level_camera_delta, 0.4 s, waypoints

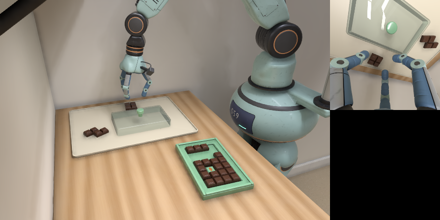R -122 390 843, -13 99 -3, -95 -13 -27, 54, tips 0 -49 146, 25 14 147, -24 14 147. Base. Camera 484, 1 48 88, 100 -2 0

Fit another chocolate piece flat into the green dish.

R464540542502500488501t500500500i500501500m500500500 B500500500
